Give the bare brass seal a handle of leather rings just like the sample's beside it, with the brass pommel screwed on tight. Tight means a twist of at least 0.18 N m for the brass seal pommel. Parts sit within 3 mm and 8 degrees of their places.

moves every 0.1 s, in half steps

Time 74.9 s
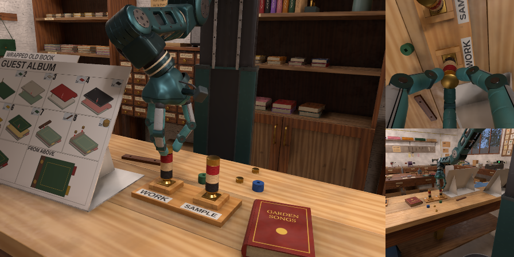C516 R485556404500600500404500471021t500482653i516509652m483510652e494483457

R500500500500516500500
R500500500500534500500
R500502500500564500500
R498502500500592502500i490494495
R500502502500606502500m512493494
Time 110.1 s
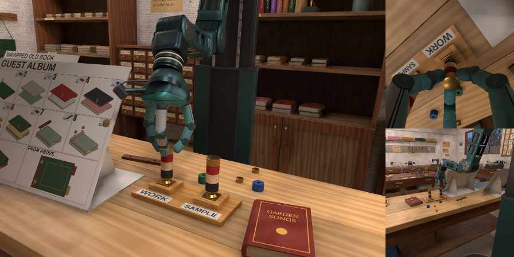C516 R485557403500600499514501599023t500484652i517510652m480512653e509501484

Rt500499499i501501499
Rt500493500i504502500m495503500
Rt500484500i511506500m491505500
Rt500481501i512507501m489506500
Rt500488501m494504500
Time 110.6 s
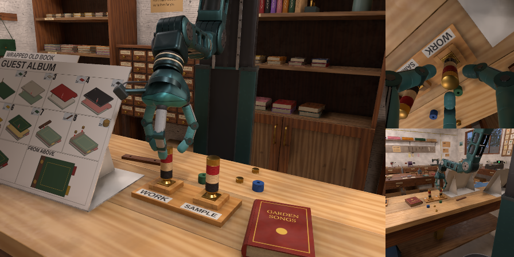C516 R485557403500600499515501599050t500466652i528516652m470517652e509501484

hold
hold
R500498500
R500490500500494500500t500501500
R500480500500484500500
R500466500500476500500
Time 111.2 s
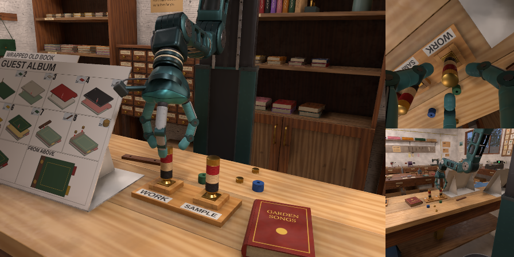C516 R485555403500600499509501600054t500465652i530517652m469518652e509501484

R500456502500470500500
R503452510492470503500
R507454521485474506500
R511464533477482509500
R514472541469488512500
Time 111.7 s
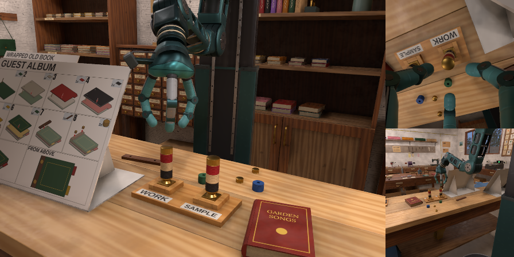C516 R486543407496599488485511598054t500465652i530517652m469518652e510503491

R514480544465494513500
R514482546465496511500
R514486542467498511500
R511488537471500510500
R510492527477500507500
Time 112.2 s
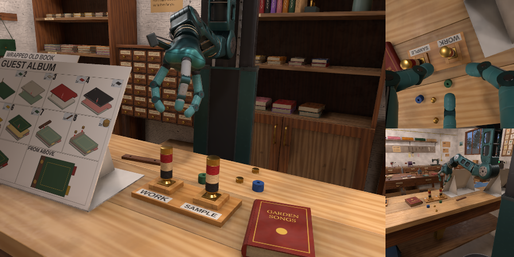C516 R490538417488591460479536591054t500465652i530517652m469518652e521506516

R506496517484500504500
R501498510492500503500
hold
hold
hold
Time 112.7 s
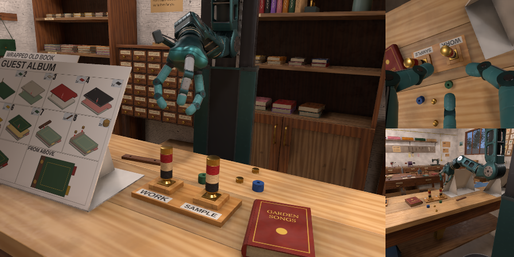C516 R490537420485586452477545587054t500465652i530517652m469518652e524505522

hold
hold
hold
hold
hold
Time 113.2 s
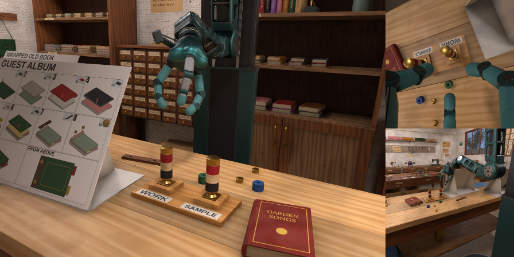C516 R490537420485586452477544587054t500465652i530517652m469518652e524505522

hold
hold
hold
hold
hold
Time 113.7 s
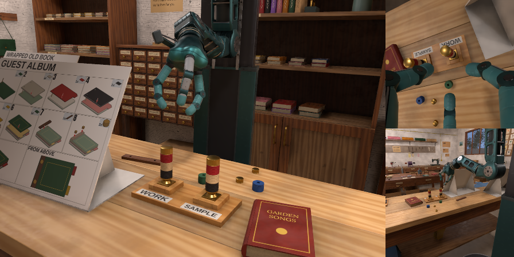C516 R490537420485586452477544587054t500465652i530517652m469518652e524505522

done
